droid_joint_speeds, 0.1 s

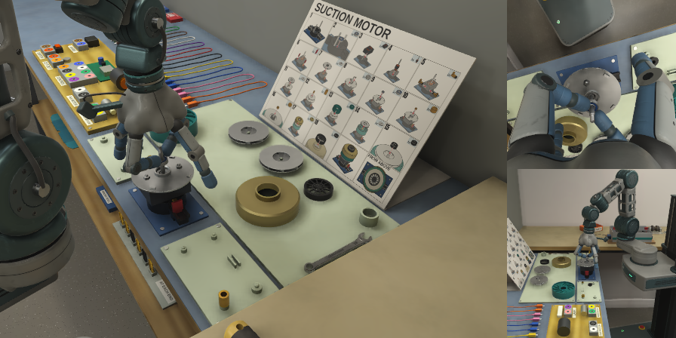R joints 71 -92 -2 134 2 45 1, 376 -68 887, 6 0 -100, 95 31 6, 12, tips 0 -16 129, 97 0 155, 0 16 127, -97 0 156. Torso joints 538. Base. Camera 22 -642 1349, 58 57 -58, 71 -71 1

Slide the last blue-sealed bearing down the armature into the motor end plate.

[-0.01, 0.01, 0.06, 0.04, 0.00, -0.10, 0.00, 1.00, 0.000, 0.000, 0.000, 0.000, 0.000, 0.000, 0.000, 0.007, 0.014, 0.000, 0.000, 0.000, 0.000, 0.000, 0.000, 0.00]
